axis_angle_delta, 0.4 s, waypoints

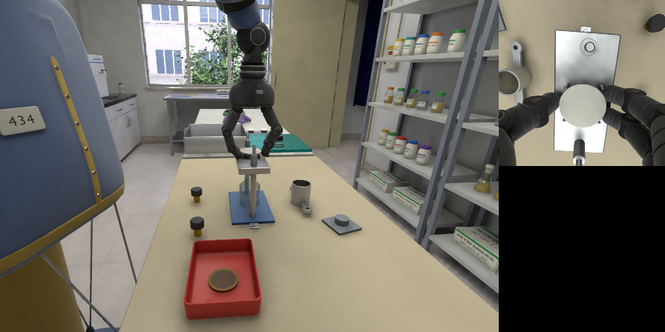R 486 252 172, 0 0 -100, -94 -35 0, 50, tips 0 -38 177, 15 35 178, -15 36 178. Base. Camera 626 -398 368, -20 92 -34, 97 22 2

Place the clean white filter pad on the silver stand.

position: 0.1 0.0 1.1; rotation: 0.04 -1.00 0.09 0.2; gripper: 6.8; thumb: 0.0 -0.7 -0.1; index: 0.0 1.0 0.0; middle: 0.0 1.0 0.0
base: 0.0 0.0 0.0
